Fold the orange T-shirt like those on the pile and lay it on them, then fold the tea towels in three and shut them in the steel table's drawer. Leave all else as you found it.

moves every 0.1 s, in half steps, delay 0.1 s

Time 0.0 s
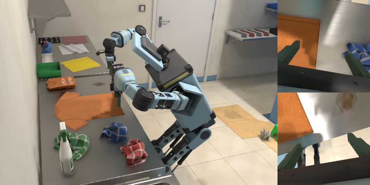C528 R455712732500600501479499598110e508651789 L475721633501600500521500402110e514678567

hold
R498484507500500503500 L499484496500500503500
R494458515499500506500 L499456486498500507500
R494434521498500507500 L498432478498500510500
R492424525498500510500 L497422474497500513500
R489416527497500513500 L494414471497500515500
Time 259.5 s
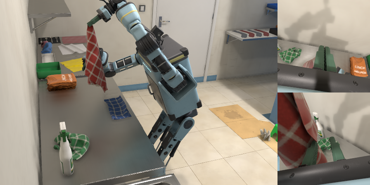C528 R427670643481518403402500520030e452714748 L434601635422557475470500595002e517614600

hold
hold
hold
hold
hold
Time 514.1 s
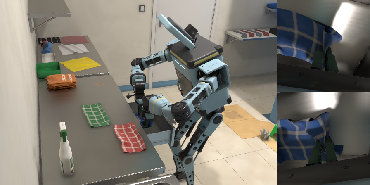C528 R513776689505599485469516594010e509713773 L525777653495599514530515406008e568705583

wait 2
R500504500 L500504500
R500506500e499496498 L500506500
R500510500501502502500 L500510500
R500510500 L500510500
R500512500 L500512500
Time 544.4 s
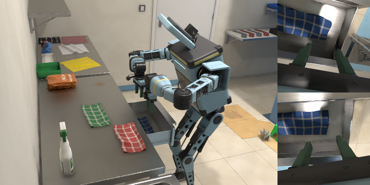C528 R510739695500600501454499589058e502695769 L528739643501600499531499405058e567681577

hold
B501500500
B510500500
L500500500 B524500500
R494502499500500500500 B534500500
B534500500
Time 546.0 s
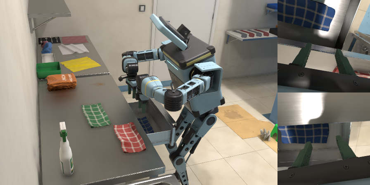C528 R497739691500600501454499589058e489695765 L515739639501600499531499405058e554681573

hold
R485494491500486500500 L485494494500484500500
R470488486500472500500 L470488488500470500500
R464486481500468500500 L463488486500464500500
R464486481500466500500 L463490486500462500500
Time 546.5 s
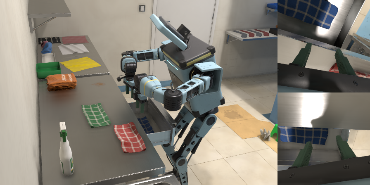C528 R491736687500600501437499578058e488693763 L509737637501600500551499414058e553680574

R464486481500466500500 L466488487501462502500
R465486482499468498500 L466486487501464502500
R465486482499468498500 L464486488500464500500
R464486481500466500500 L464488488498464501500
R464486481500466500500 L463488486500464503500
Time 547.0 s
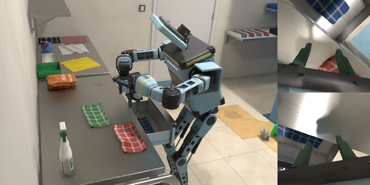C528 R482733683501600500418500557058e487690757 L500734633501600500575499434058e550679576

R465486482500468500500 L465488485501464502500
R465486479498468501500 L466488487500464500500
R464488481498466501500 L463490486500464500500
R459496482500468500500 L459498485500464500500
R456506481501470502500 L456506484500464503500
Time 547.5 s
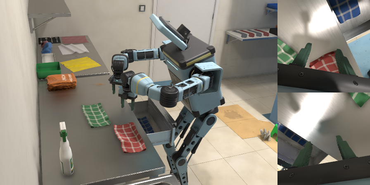C528 R472730678501600500404500529058e487687751 L490731629501600500593500463058e548678579

R455510480500470503500 L455510486500466503500
R455510480498470501500 L455508483500466500500
R455508480498470501500 L455508483500466500500
R454508481500468503500 L453510484500466503500
R454510478500468503500 L455510486500466503500
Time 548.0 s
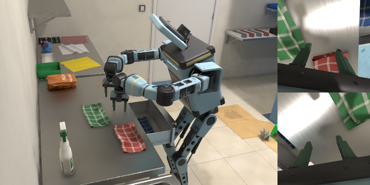C528 R459732673499600500400499501058e488686743 L477734625500600500600500495058e543679584

R455510480500470503500 L455510483500466500500
R454510481500470503500 L455510483500466500500
R452510480498470501500 L453508484500466503500
R455510480500470500500 L453508484500466503500
R459508482501472502500 L457508486500468500500
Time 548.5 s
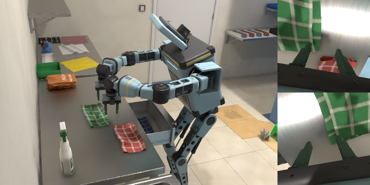C528 R446735667499600499404499472058e491684730 L465736620499600500596501527058e537680593

R474504487500482503500 L472506492500480500500
hold
hold
R500500500
hold
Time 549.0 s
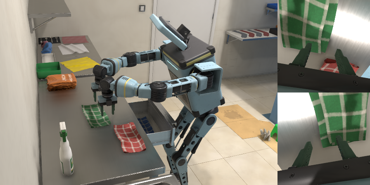C528 R443736666497600499406497465058e492683726 L461737619499600500593501536058e535681596

R499504498 L499502498
R499510498 L499510498
R499520498 L498520501
R499528498 L496526501
R496530498 L494530502
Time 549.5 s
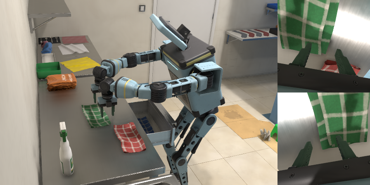C528 R443740665497600499406497465058e493685725 L461741619499600500593501536058e535682597

R496532498 L494530502
R496532498 L494530499
R497528500500498500500 L494528499
R497522500 L496522501
R499514498 L498512501
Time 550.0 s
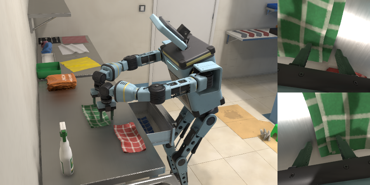C528 R442747665498600499407498464058e494689723 L459748619499600500593501535058e534686600

hold
hold
hold
L500502500
R500504500 L500506500
R500506500 L500508500
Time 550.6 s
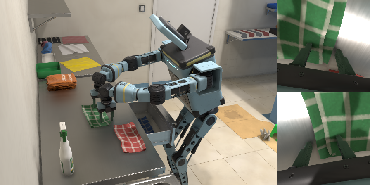C528 R442748665498600499407497464058e494689722 L459749619499600500593501535058e534687600

R500508500 L498506501
R500508500 L498506501
L500508500
L500510500
L500510500500500500500
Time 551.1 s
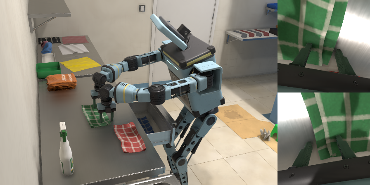C528 R442749665497600499407497464058e494690722 L459750619498600499593502536058e534687600

R500508500502500499492 L500508500500500500493
hold
R500508500
hold
R500506500
L500506500
hold
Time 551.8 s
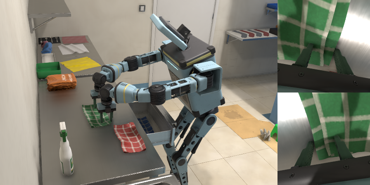C528 R441749665497600499407497464050e495690722 L459750619498600499593502536051e534687600

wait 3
L500508500
hold
R500508500
hold
R500508500499500498493 L500508500502500499490
L500508500502500499490
hold
L502508499
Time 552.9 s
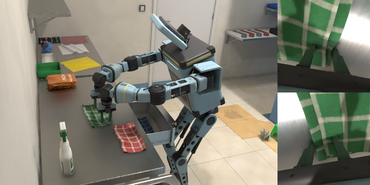C528 R441749665497600499407496464044e494690722 L459750619497600499593503536041e534687600

R500508500502500499490 L502508499500502497493
R500508500502500499490
L500508500
hold
R500506500500500497494 L500508500500498497493
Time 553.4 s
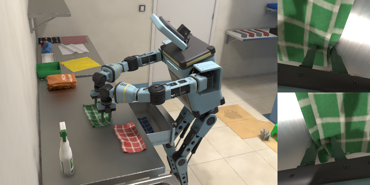C528 R441749665496600499407496464034e495690722 L459750619498600499594502535034e534687600

hold
R500508500500500497494 L502508499502500499500
hold
R500508500502500499490 L500508500502500499490
R500508500502500499490 L499508498500500497490
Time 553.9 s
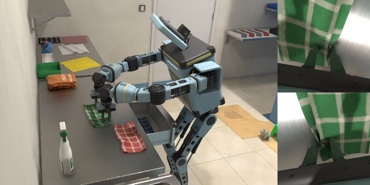C528 R441748665497600499407497464020e495689721 L459750619498600500593502535020e534687600

R498508501
hold
R498508501500502500493 L500508497500500500493
hold
hold
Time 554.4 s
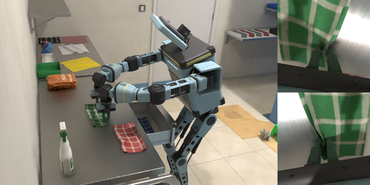C528 R441748665497600499407497464014e495689721 L459750619498600500594502535013e534687600

R499502498500500500500 L499502498500500500500
hold
L499502498
R498502501
L500502500500500500503
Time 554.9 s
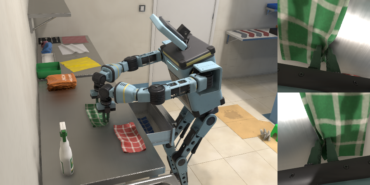C528 R441748664497600499407497464013e495689721 L458750619498600500594502535013e534687600

hold
hold
R500502500500500500495 L500502500500500500492
hold
hold
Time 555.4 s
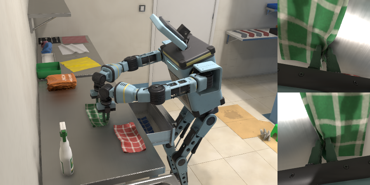C528 R441748664497600499407496464008e495689721 L459750619497600500594503535006e534687600

hold
L499504498499500498494
hold
L500502500
hold
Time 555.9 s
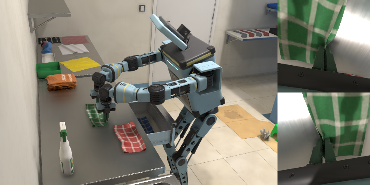C528 R441748664497600499407496464008e495689721 L458750619498600499594502535003e534687600

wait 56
R504496502 L506494501501500502500
R511486504500500503500 L513484503500498503500
R515480506500500503495 L514478504498498504500
R516478507500500503500 L515478506498500504500
R515480506 L517478504
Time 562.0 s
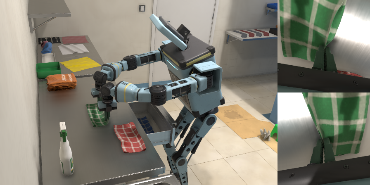C528 R443745665495600498407495464003e492689728 L461746620495600499593505536003e536685595

R515480506498502501500 L517478504500500503500
R519482508498502504500 L521480506498500504500
R524484511 L524484511
R529486513500500503500 L527486511500500503500
R530486512500500503500 L526486510500500503500
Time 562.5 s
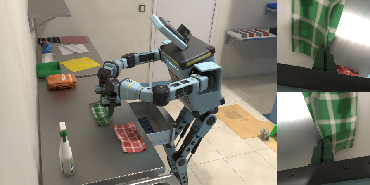C528 R449740667492600497407492465003e489689737 L467741622492600498593508535003e540683589

R529484510500502503500 L526484510500500503500
R527484511497502503500 L526484510498502504500
R527484511497500503500 L527484511
R529486513500500503500 L529486510498500501500
R529484513500502503500e496490524 L529484510498500501500
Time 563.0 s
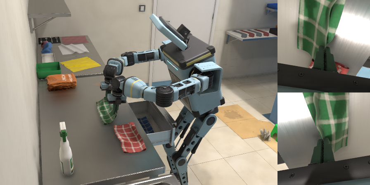C528 R458735671488599496407488466003e488689745 L475736626489599496593512534003e544681583

R526484510500502503500 L525486508498500504500
R515490506 L515490506
hold
hold
hold
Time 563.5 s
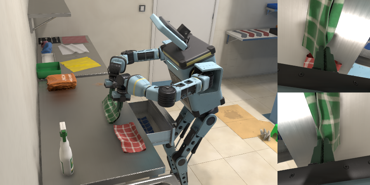C528 R461733672487599496407487467003e487687748 L478734627487599496593514534003e546680581

hold
hold
R518498506 L515500506500502500500
R534496513 L531498513
R541496518 L538496515
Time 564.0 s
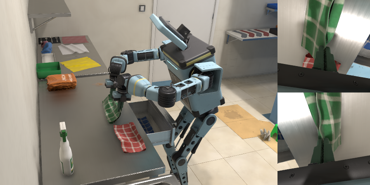C528 R466732674487599496407486467003e487688750 L482734629487599496593514533003e547680580

R542496517500502500500 L538494515500502500500
R541496515 L537496514
R538496515500502500500 L537496514499502498500
R540496517 L537496514
R541496515 L537496514500502500500
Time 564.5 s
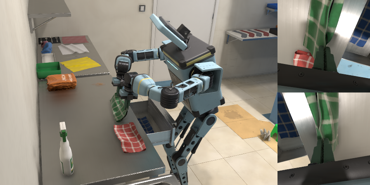C528 R476731678487599496406486468003e487689755 L492733632487599496594514532003e550679577

R540496517500502500500 L537496514
R540496517e500496516 L537498514500502500500
R541496515 L538498515
R538496515 L537498514499502498500
R538504515 L537504514
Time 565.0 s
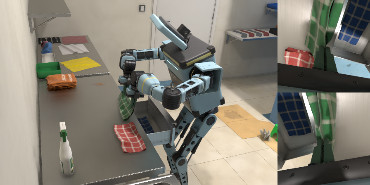C528 R488730682487599495406486469003e487689759 L503732636487599496594514530003e552679575

R534510513500502500500 L536510512
R534514513 L536514512
R534514513 L536514512
R534516513 L536516512e503502497
R534516513 L533516512
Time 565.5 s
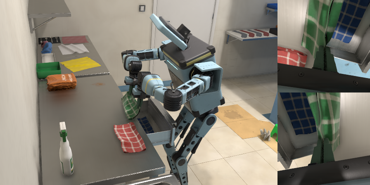C528 R497734686487599496406486470003e488692761 L512735640487599496594514530003e553681573

R534514513 L533514512
R530514512 L533516512
R522522508498500501500 L524524507500500503500
R513530503498500504500 L511530504498500504500
R507534502498500504500 L504534502498500504500
